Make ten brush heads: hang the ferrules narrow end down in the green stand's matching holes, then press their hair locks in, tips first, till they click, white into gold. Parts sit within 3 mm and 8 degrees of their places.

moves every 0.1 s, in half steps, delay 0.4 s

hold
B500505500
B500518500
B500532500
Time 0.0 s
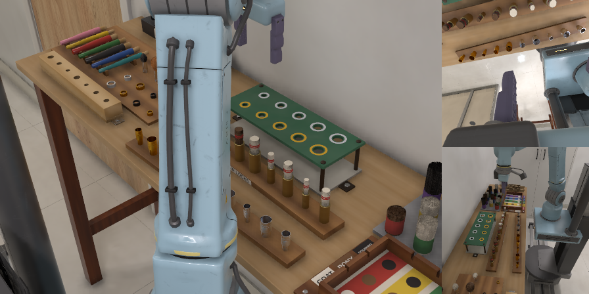C536 R503616484500600500564500423072e492554404

B500540500
B500538500
B500527500
hold
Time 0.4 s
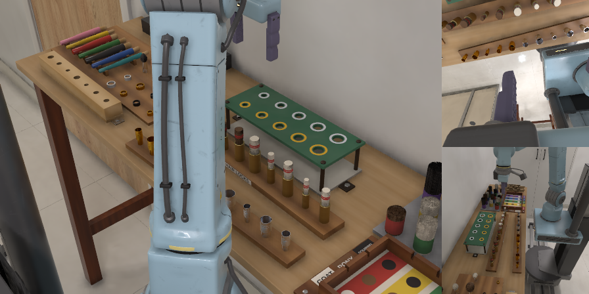C536 R499615489499600500564501423072e488554409

hold
hold
hold
hold
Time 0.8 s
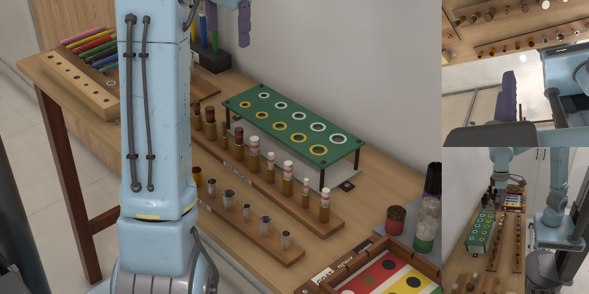C536 R491616498500600500564500423072e480554418

hold
R500502500
R500512500e500512500
R500528500e500528500
R500542500e500540500
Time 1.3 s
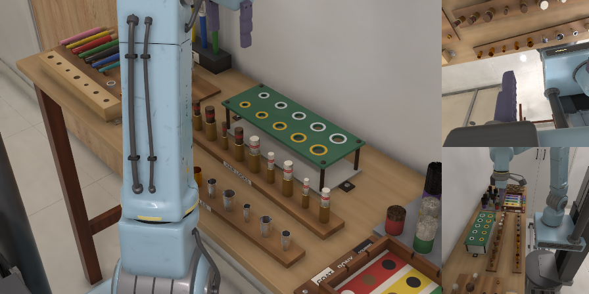C536 R491616498500600500564501423072e480554418

R500552500e500542502
R500550500e500542502
R500542500e500540500
R500536500e500540498
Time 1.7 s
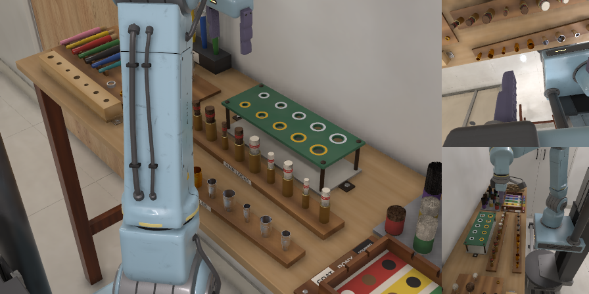C536 R491621498499600500564500423072e480559418

R500538500e500542500
R500536500e500542500
R500520500e500534498
hold
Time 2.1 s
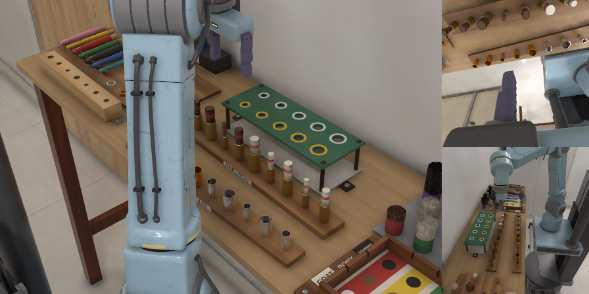C536 R491632498499600500564501423072e480568418

hold
hold
hold
hold
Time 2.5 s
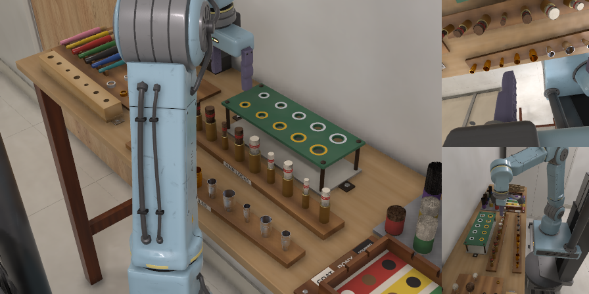C536 R491636498500600500564501423072e480575418

R482508506500500500460
R463516516500500500460
R443530524500500500460
R432540527500500500460
R423548529500500500469
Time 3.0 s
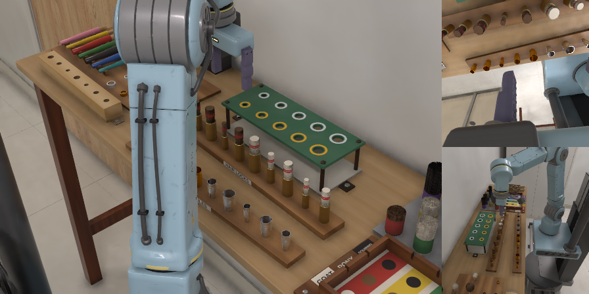C536 R490636498499600500564501423072e480574418

R427548530
R428550528
R428550526
R428552528
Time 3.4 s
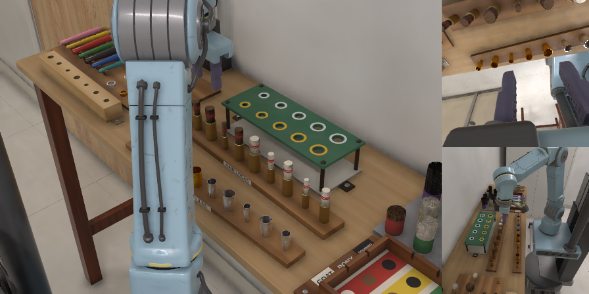C536 R478643503500600500564500423031e477576424

R430552529
R436548526
R446542520
R464534514
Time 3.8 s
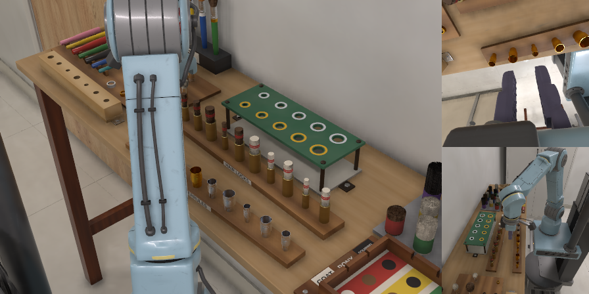C536 R462654508500600500564500423021e473580432

R477526509
R489514504
hold
hold
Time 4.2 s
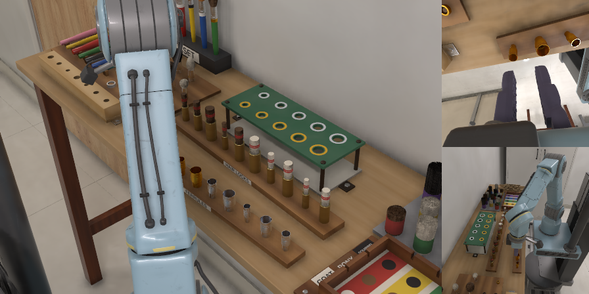C536 R449664513500600500564500423021e468584440

hold
R500536500
R500570498
R500570498
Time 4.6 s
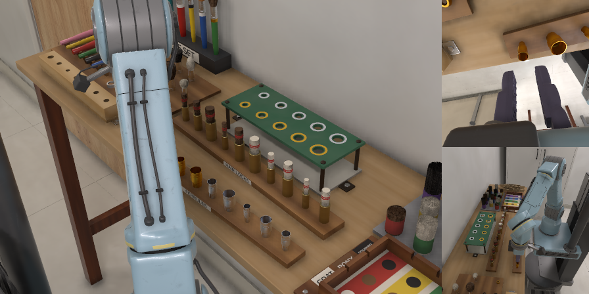C536 R447667514500600500564500423021e467585441

R501542496
R501520496
hold
hold
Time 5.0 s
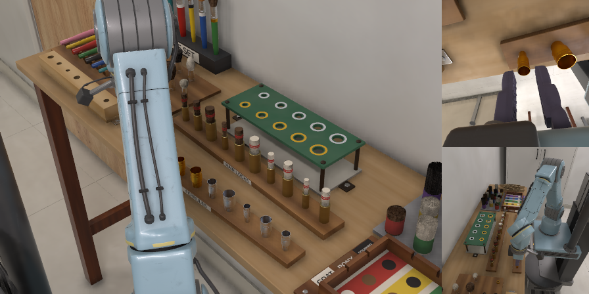C536 R447677513500600500564500423021e467588445

R500500500500500500488
hold
hold
hold
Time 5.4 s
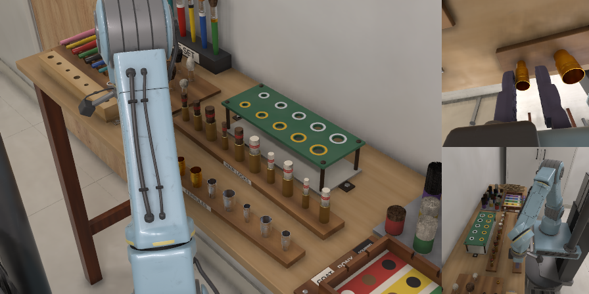C536 R447680513500600500564500423021e467588445

hold
hold
hold
hold
R500500500500500500495
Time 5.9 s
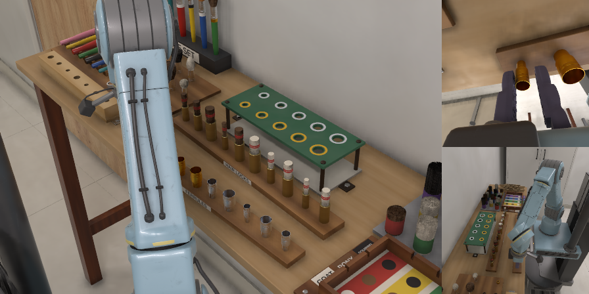C536 R447680513499600500564500423014e467588445

hold
hold
R502476500
R506452499
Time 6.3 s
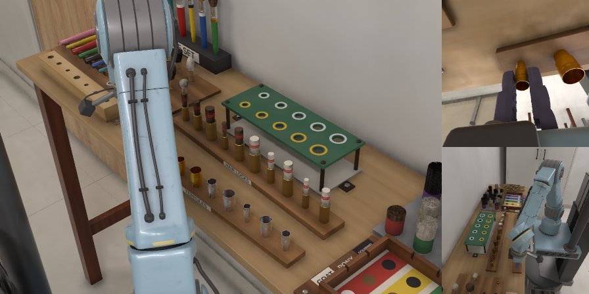C536 R447680513500600500564500423013e467588445

R531434499
R558430499
R582438499
R593454499
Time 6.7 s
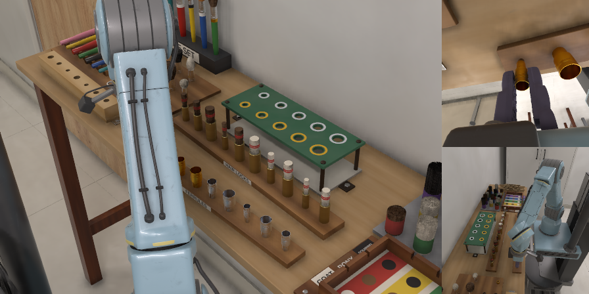C536 R448675513500600500564500423013e467587443

R603466500
R601476497
R605482498
R607488499
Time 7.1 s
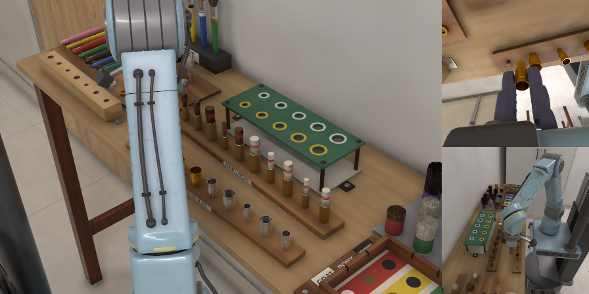C536 R467661513499600500564501423013e474583437

R605496498
R603502498
R595512500
R581524498
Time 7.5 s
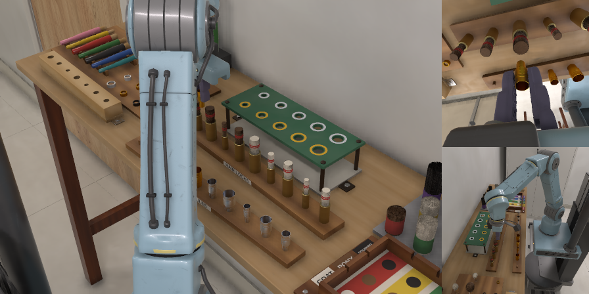C536 R489658513499600500564501423013e482582436

R551528500
R527526498
R510516500
hold
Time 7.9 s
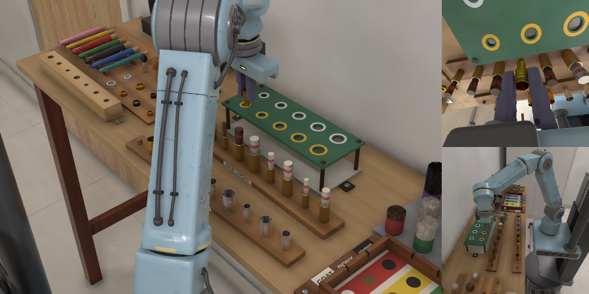C536 R506660514499600500564501423013e490584438

R500500500
hold
hold
R498502500
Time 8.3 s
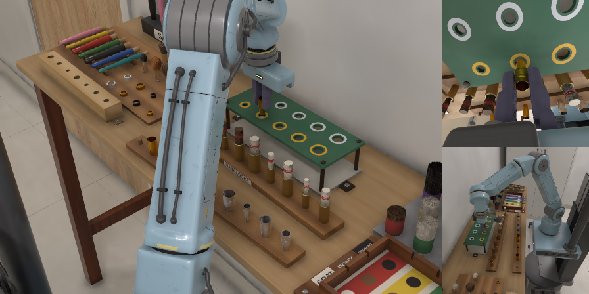C536 R510664514500600500564501423013e492585439

R498504500
R500508502
R500510502
R500512500
R500512498
R500512500
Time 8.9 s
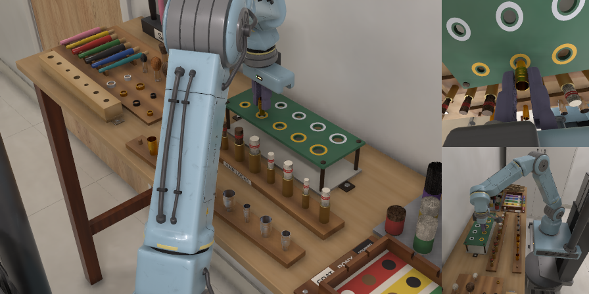C536 R510665514500600500564501423013e491585440

R500510500
R500508500
R500504500
R500502500
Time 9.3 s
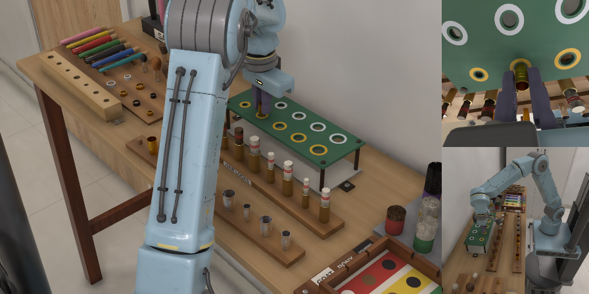C536 R510667514499600500564501423013e492586440

hold
hold
R500500500498500500510
R500500500498500500506
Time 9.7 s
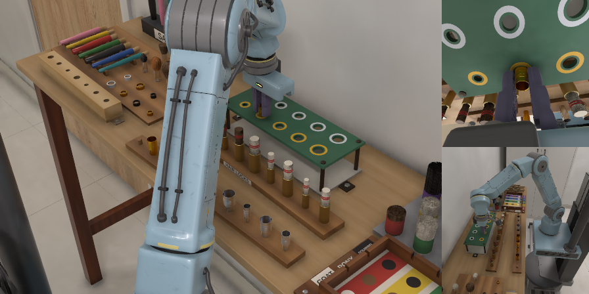C536 R510668514500600500564501423013e492586441

hold
hold
hold
hold
R500478502
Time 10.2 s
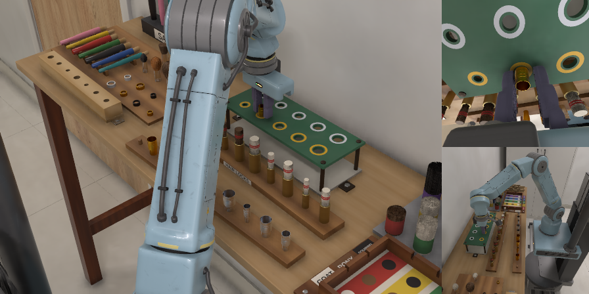C536 R510668514500600500564500423019e492586441

R496452501
R478432499
R458426496500500498506
R432450492
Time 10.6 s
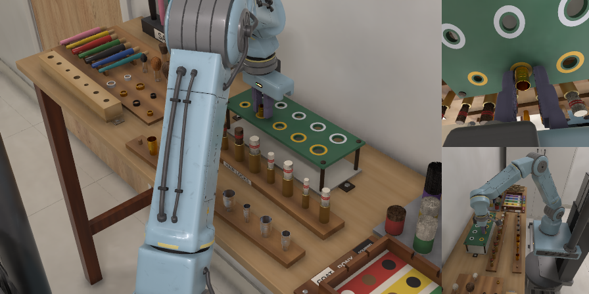C536 R510665514500600500564500423019e492586441

R412480489
R402506487
R402520487
R402532487
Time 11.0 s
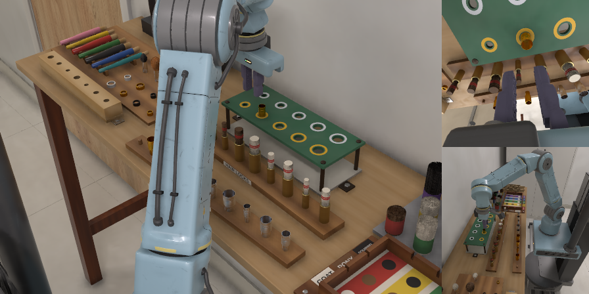C536 R499653512501600500564500423025e487582435

R404538488
R412542489
R412548489
R420546489
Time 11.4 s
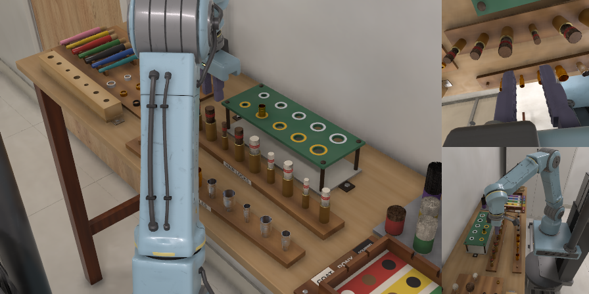C536 R478658509501600500564499423025e479580432

R432542490501500502500
R452534493
R470526497
R484514498
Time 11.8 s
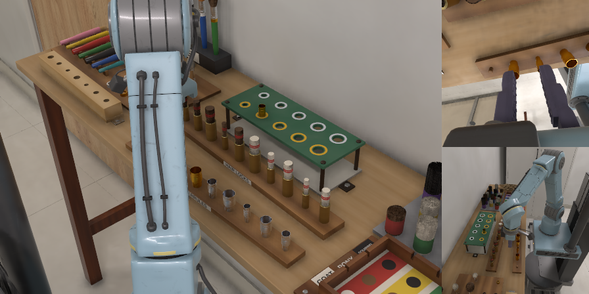C536 R460668506500600500564499423025e473581434

hold
hold
hold
R502516500
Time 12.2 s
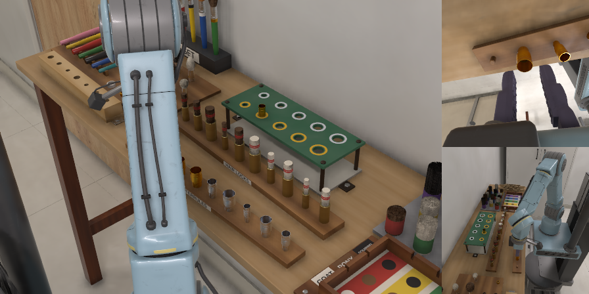C536 R454672505500600500563500423025e471582436

R502530500
R504536499
R502532499
R502522499
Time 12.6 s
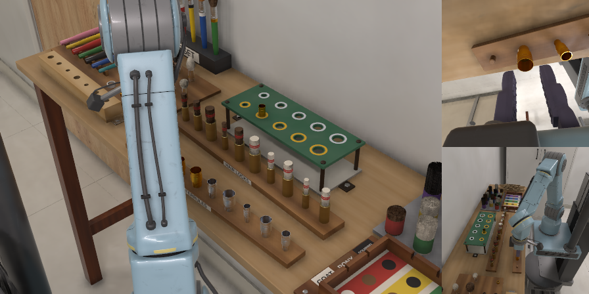C536 R454673505500600500563500423025e471582436

hold
hold
R500500500500500500488
hold
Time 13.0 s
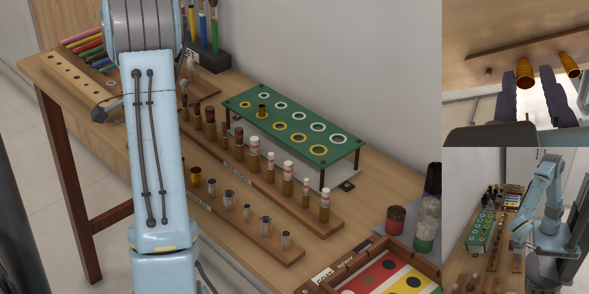C536 R455680505500600500563500423025e471584439

hold
hold
hold
R500500500500500500493
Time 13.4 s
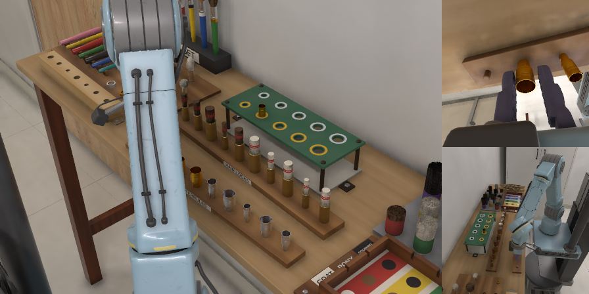C536 R455680505500600500563500423019e471584439

hold
R500500500500500500504
hold
hold
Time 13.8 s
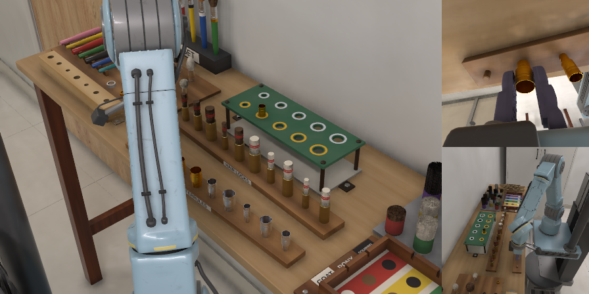C536 R455680505500600500563500423018e471584439

hold
R500476500
R504452499
R526434494
R551430492
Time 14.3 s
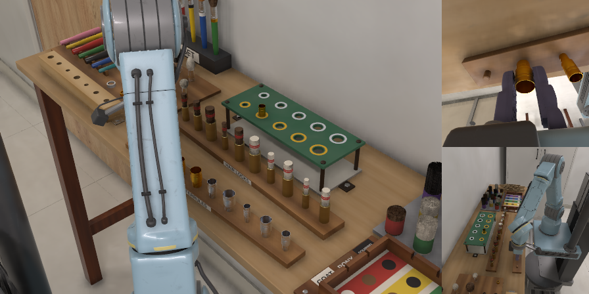C536 R455680505500600500563500423018e471584439

R573440488
R588458484
R596472484
R599482482
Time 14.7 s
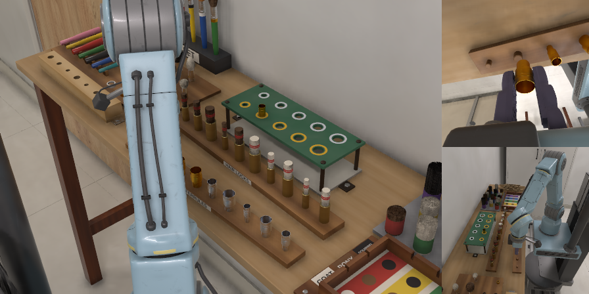C536 R460667504500600500563500423018e473580432

R599490482
R599494482
R601496483
R599500482
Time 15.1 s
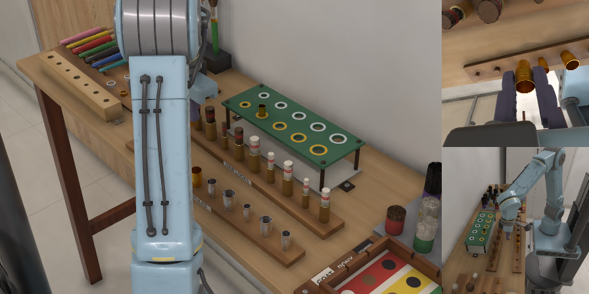C536 R480660501499600500564501423018e480577426

R601506483
R599510482
R588512484
R577514485
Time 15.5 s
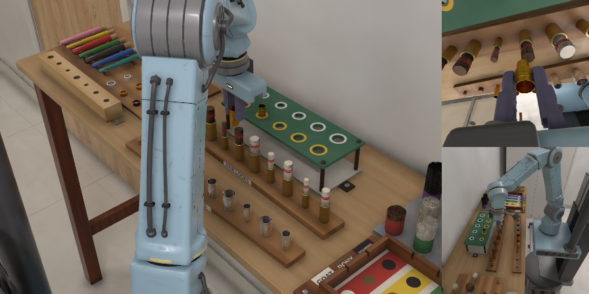C536 R505660498499600500564501423018e486577425

R556516491
R534516494
R515508497
R504502499
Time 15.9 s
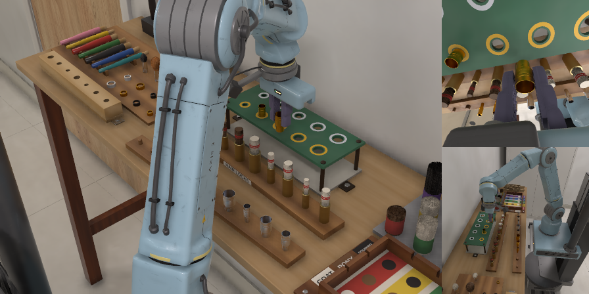C536 R522662495500600500564501423018e493579426

hold
hold
hold
R500502500
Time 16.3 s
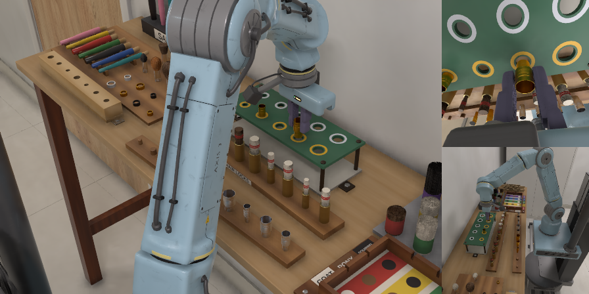C536 R526664494500600500563500423018e495580427

R500506500
R500510500
R500512500
R500512500
R500512500
R500510500
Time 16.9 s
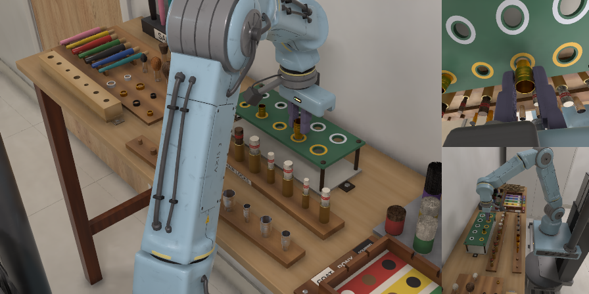C536 R526666494500600500564500423018e495580428

R500510500
hold
hold
R500500500
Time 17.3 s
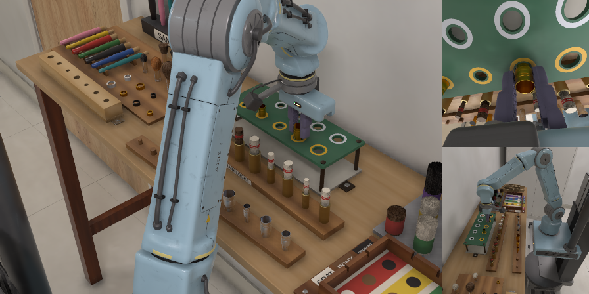C536 R526668494500600500564500423018e495580428

hold
R500500500500500500510
R500500500500500500506
hold
hold
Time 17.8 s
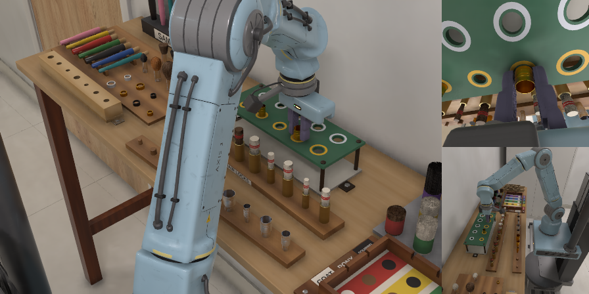C536 R526669494500600500563500423018e495581429

hold
hold
R500476502
R495448503
